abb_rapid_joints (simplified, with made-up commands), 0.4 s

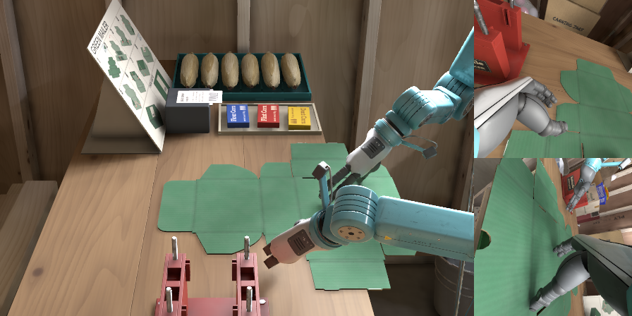R joints 19 11 -52 111 -12 -74 1, 429 -33 18, 35 -31 -88, 70 71 3, 96, tips 15 -12 123, 21 106 124, 4 106 125. L joints 35 32 -24 77 65 -62 54, 564 204 52, -7 -83 -55, -82 -26 50, 44, tips 15 -18 125, 21 -76 125, 4 -76 125. Torso joints 354. Base. Camera 668 1201 772, -1 -88 -48, -100 1 0
T_ROB_R: MoveAbsJ [18.8,11.3,-51.5,111.1,-11.9,-74.3,1.0], v10, fine, tool0;
T_ROB_R: g_MoveTo 96.0;
T_ROB_R: Set_thumb [15.0,-11.7,123.2];
T_ROB_R: Set_index [21.5,105.8,124.2];
T_ROB_R: Set_middle [3.6,106.0,125.5];
T_ROB_L: MoveAbsJ [35.2,31.8,-24.2,76.9,65.0,-62.3,54.3], v10, fine, tool0;
T_ROB_L: g_MoveTo 43.8;
T_ROB_L: Set_thumb [15.3,-17.5,124.7];
T_ROB_L: Set_index [20.7,-76.2,125.3];
T_ROB_L: Set_middle [4.1,-76.5,125.2];
Set_torso [353.8];
Set_base [0.0,0.0,0.0];

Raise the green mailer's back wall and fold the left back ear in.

T_ROB_R: MoveAbsJ [14.0,13.4,-54.4,110.3,-25.1,-64.7,6.8], v50, fine, tool0;
T_ROB_R: Set_thumb [14.8,-11.8,123.3];
T_ROB_R: Set_index [21.4,105.8,124.3];
T_ROB_R: Set_middle [3.7,106.3,125.4];
T_ROB_L: MoveAbsJ [34.9,30.7,-24.3,75.2,65.2,-61.2,53.4], v30, fine, tool0;
T_ROB_L: g_MoveTo 44.2;
T_ROB_L: Set_thumb [16.0,-17.6,124.7];
T_ROB_L: Set_index [21.2,-76.2,125.3];
T_ROB_L: Set_middle [3.4,-76.4,125.2];
